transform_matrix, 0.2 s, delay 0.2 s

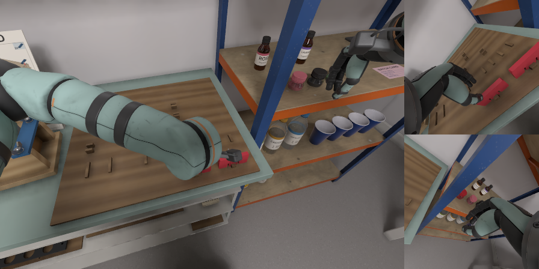R 464 -263 251, 0 0 -100, 98 -17 0, 13, tips 13 26 104, 18 52 105, 3 52 105. L 415 30 83, 0 0 -100, -97 -26 0, 27, tips 12 -19 104, 17 -59 106, 4 -59 106. Base. Head 0 40. Camera 165 -2 467, 65 0 -76, 0 -100 0
right matrix: 0.175 0.985 -0.001 0.464 0.985 -0.174 0.003 -0.263 0.003 -0.002 -1.000 0.251; gripper: 0.013; thumb: 0.013 0.026 0.104; index: 0.018 0.052 0.105; middle: 0.003 0.052 0.105
left matrix: 0.262 -0.965 0.000 0.415 -0.965 -0.262 0.005 0.030 -0.004 -0.002 -1.000 0.083; gripper: 0.027; thumb: 0.012 -0.019 0.104; index: 0.017 -0.059 0.106; middle: 0.004 -0.059 0.106
base: 0.000 0.000 0.000
head: 0.000 0.699

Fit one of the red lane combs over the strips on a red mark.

right matrix: 0.174 0.985 -0.001 0.463 0.985 -0.174 0.003 -0.263 0.003 -0.002 -1.000 0.251; gripper: 0.014; middle: 0.003 0.052 0.106
left matrix: 0.267 -0.964 -0.001 0.411 -0.964 -0.267 -0.003 0.015 0.002 0.001 -1.000 0.072; thumb: 0.013 -0.019 0.105
head: -0.001 0.699
